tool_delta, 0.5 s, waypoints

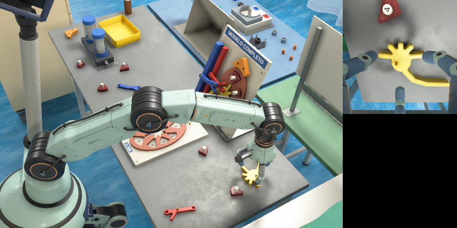R 286 1046 731, 0 100 1, 0 -1 100, 79, tips 0 -48 147, 41 24 146, -41 24 146. Base. Camera 1104, 0 73 68, 100 0 0

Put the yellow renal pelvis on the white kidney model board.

R501497533500499500501t500501500i501500500m499500500 B500500500
